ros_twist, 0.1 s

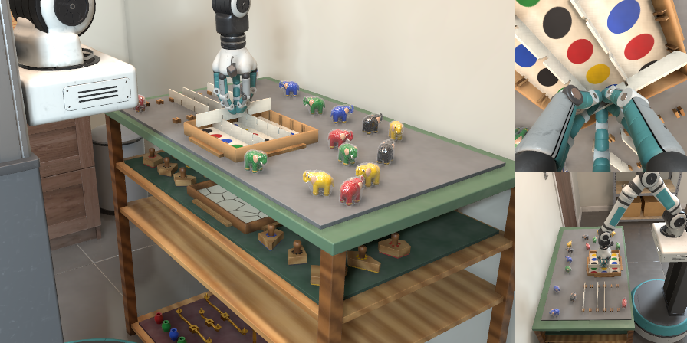R 512 103 71, 5 2 -100, 0 100 2, 10, tips 0 -10 145, 11 -3 147, 8 12 147, -7 12 147, -10 -3 148. Base. Camera -309 -1164 522, 53 76 -38, 82 -57 0

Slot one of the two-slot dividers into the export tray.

twist: {linear: {x: -0.009, y: 0.001, z: -0.015}, angular: {x: 0.00, y: 0.00, z: 0.00}}
gripper: {position: 0.000}
thumb: {thumb_x: 0.000, thumb_y: 0.000, thumb_z: 0.000}
index: {index_x: 0.000, index_y: 0.000, index_z: 0.000}
middle: {middle_x: 0.000, middle_y: 0.000, middle_z: 0.000}
ring: {ring_x: 0.000, ring_y: 0.000, ring_z: 0.000}
little: {little_x: 0.000, little_y: 0.000, little_z: 0.000}
cmd_vel: {linear: {x: 0.000, y: 0.000}, angular: {z: 0.00}}
